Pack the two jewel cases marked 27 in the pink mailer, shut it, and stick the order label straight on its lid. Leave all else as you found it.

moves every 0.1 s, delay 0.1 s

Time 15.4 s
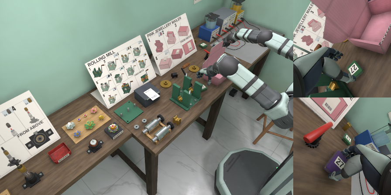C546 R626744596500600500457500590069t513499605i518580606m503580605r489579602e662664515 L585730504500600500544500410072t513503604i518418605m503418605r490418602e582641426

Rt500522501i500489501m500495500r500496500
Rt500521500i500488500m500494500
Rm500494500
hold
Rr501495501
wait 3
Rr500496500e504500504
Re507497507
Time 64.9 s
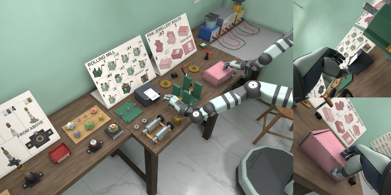C546 R629732525481596523439470573053t513508605i517573605m504574605r489571602e699644506 L523721452448568551548573452029t513481604i518439605m503439605r490439603e623683435

R502487499i500497500m500497501
R501476500
R501470500i500499500m500498500
R502473500
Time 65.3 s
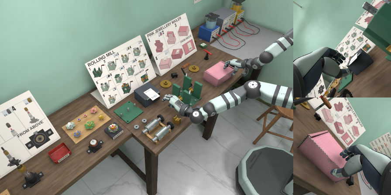C546 R629726525482596523439471573050t513508605i518570605m504572606r489571602e701639505 L523721452448568552548573452029t513481604i518439605m503439605r490439603e623683435

R502481500
R501491500
R501497500
hold
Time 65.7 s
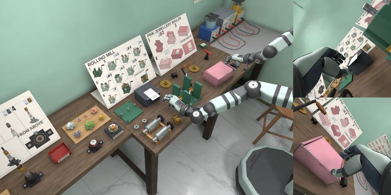C546 R629719525482596523438471573050t513508605i518570605m504571605r489571602e703636505 L523721452448568552548573452029t513481604i518439605m503439605r490439603e623683435

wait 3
L502498500
hold
hold
L502498500 B500504497
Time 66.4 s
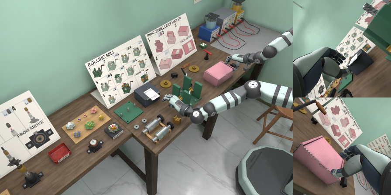C546 R629719525482596523439471573050t513508605i518570605m504571605r489571602e703636505 L523721452448568552548573452029t513481604i518439605m503439605r490439603e623683435

B502515488
B505529477
B506539471
B506541470
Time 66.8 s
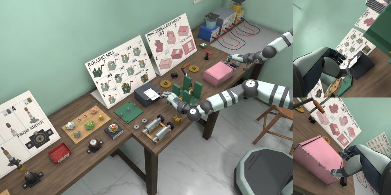C546 R627719525483596524443471577050t513508605i518570605m504571605r489571602e699636500 L518720458451568554545573449029t513481604i518439605m503439605r490439603e616683435

B505534475
B503519486
hold
hold
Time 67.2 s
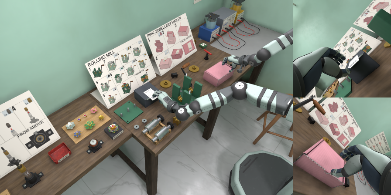C546 R623719523484596525446471579050t513508605i518570605m504571605r489571602e696635496 L511721461454568557543573447029t513481604i518439605m503439605r490439603e610683436

hold
hold
hold
hold
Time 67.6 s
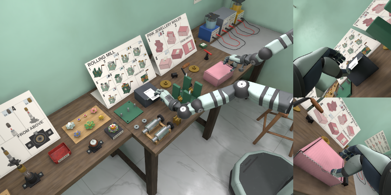C546 R624719523484596525446471579050t513508605i518570605m504571605r489571602e696636496 L512721461454568557543573447029t513481604i518439605m503439605r490439603e610683435

L502498501
hold
hold
hold
